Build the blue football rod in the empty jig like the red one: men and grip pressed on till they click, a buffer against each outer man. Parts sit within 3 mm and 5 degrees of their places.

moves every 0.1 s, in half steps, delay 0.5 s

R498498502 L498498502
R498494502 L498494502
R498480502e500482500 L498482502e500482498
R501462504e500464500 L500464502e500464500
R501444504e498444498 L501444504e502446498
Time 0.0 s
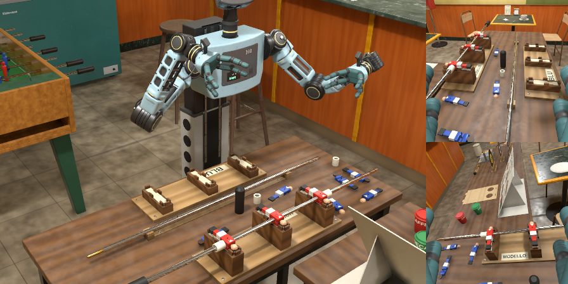C528 R522652643568531434427526437112t519434631i519566631m481566631r481434631e449703683 L630688714431518430429503571112t519566631i519434631m481434631r481566631e625723797

R499434504e495434497 L501434504e504438497
R499432504e495432497 L499432504e504438497
R498438502e498438498 L498438502e502440498
R500442502e500442500 L498442502e500442498
R500450502e502452502 L500450502e498446500
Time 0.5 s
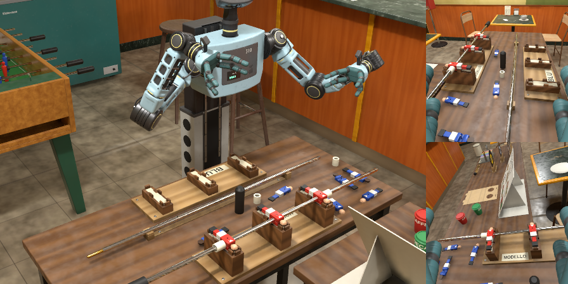C528 R521650643568531434427526437112t519434631i519566631m481566631r481434631e449701683 L630686714431518430429503571112t519566631i519434631m481434631r481566631e625721797

R498462502e505466503 L500462502e496456503
hold
L498492502
hold
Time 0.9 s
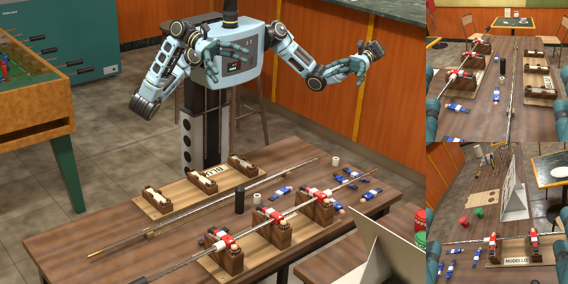C528 R521641644568531434427526437112t519434631i519566631m481566631r481434631e449690683 L630676714431518430429503571112t519566631i519434631m481434631r481566631e625711797

hold
hold
B502498497
B509490486
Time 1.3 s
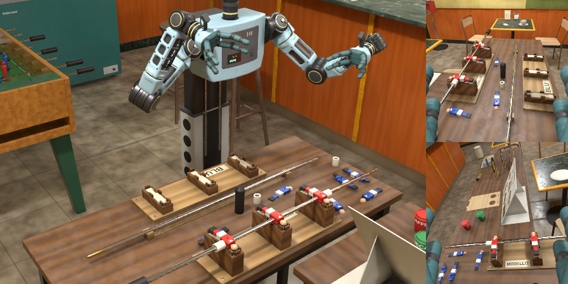C528 R522633643569531434427526437112t519434631i519566631m481566631r481434631e449684683 L630669714431518430429503571112t519566631i519434631m481434631r481566631e625703797

B519479471
B528468457
B535460446
R494506487 B539454438
B541452435
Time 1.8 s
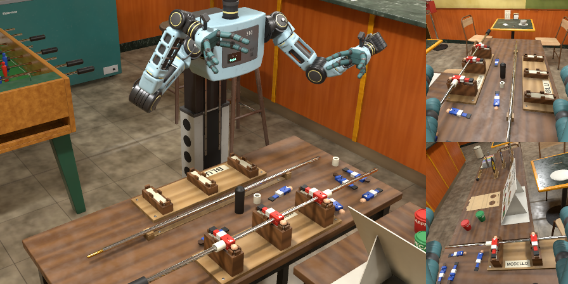C528 R521633643568531434427526437112t519434631i519566631m481566631r481434631e449684683 L630669713431518430429503571112t519566631i519434631m481434631r481566631e625703797

B540452436
B537456442
B531463450
B523473463
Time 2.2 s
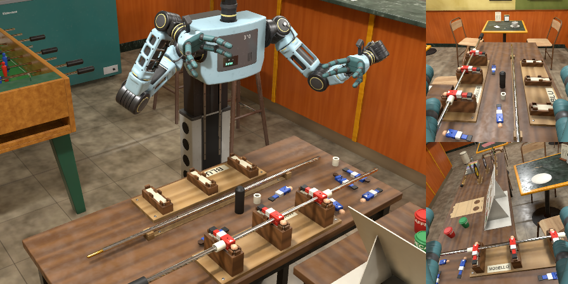C528 R503632629560531427420526445112t519434631i519566631m481566631r481434631e436684677 L618669687424518438438503578112t519566631i519434631m481434631r481566631e622703770

B514484477
hold
hold
hold
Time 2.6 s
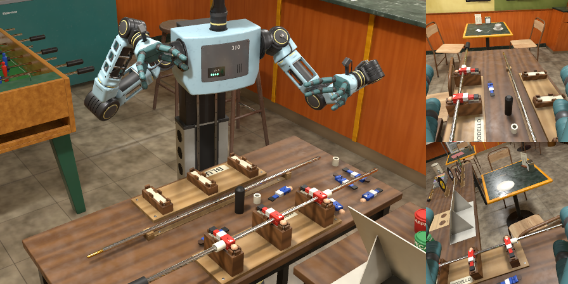C528 R473633610548531418413526459112t519434631i519566631m481566631r481434631e411684668 L596669649414518451451503587112t519566631i519434631m481434631r481566631e612703727

hold
hold
hold
hold
